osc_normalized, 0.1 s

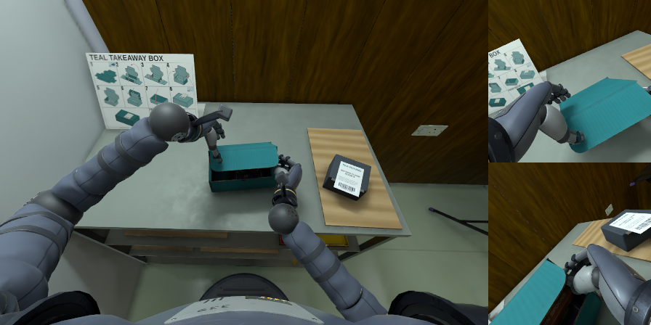R 509 -106 917, 84 41 -34, 44 -90 1, 0, tips 17 40 123, 23 54 125, 4 52 124, -12 49 120, -28 51 110. L 504 71 993, -3 -30 -95, -100 -3 4, 79, tips 15 0 124, 21 -94 125, 4 -94 125, -12 -94 121, -28 -96 107. Base. Head 0 54. Camera 123 0 1437, 59 0 -81, 0 -100 0

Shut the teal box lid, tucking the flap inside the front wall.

[0.000, 0.000, 0.000, 0.000, 0.000, 0.000, 0.99, 0.000, 0.000, 0.000, 0.000, 0.000, 0.000, 0.000, 0.000, 0.000, 0.000, 0.000, 0.000, 0.000, 0.000, 0.000, 0.004, -0.063, 0.007, 0.064, 0.043, -0.075, -0.64, 0.000, 0.000, 0.000, 0.000, 0.000, 0.000, 0.000, 0.000, 0.000, 0.000, 0.000, 0.000, 0.000, 0.000, 0.000, 0.000, 0.000, 0.000, 0.000, 0.000]
